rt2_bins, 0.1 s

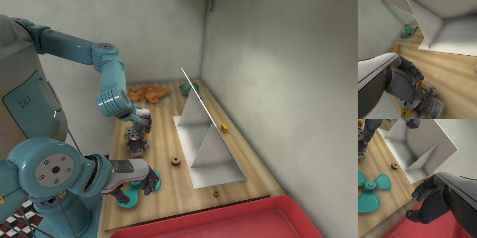R 429 -308 166, 0 0 -100, 92 39 0, 32, tips 15 23 124, 24 70 125, 6 70 126. L 453 -33 112, 0 0 -100, -46 -89 0, 20, tips 16 -29 125, 24 -64 125, 7 -64 125. Base. Camera 482 -544 547, 16 79 -60, 98 -20 1

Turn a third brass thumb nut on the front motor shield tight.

0 128 128 128 128 128 128 171 128 128 128 128 128 128 128 128 128 128 128 128 128 129 128 202 128 128 128 128 128 128 128 128 128 128 128 128
